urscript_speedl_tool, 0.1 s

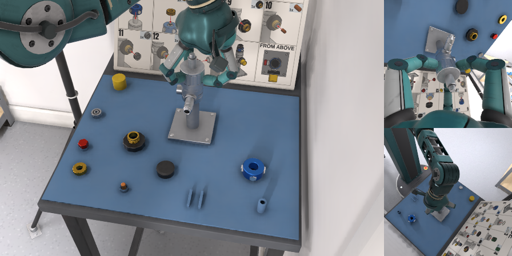R -6 476 558, -23 97 8, -91 -24 33, 39, tips 0 -30 137, 22 13 135, -24 14 136. Base. Camera 613, 0 74 67, 100 1 0

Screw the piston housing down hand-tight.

speedl(in_tool([-0.005, 0.002, 0.000, 0.00, -0.44, 1.76]), a=5)
rq_move(214)
set_thumb([0.000, 0.000, 0.000])
set_index([0.000, 0.000, 0.000])
set_middle([0.000, 0.000, 0.000])
set_base([0.000, 0.000, 0.00])
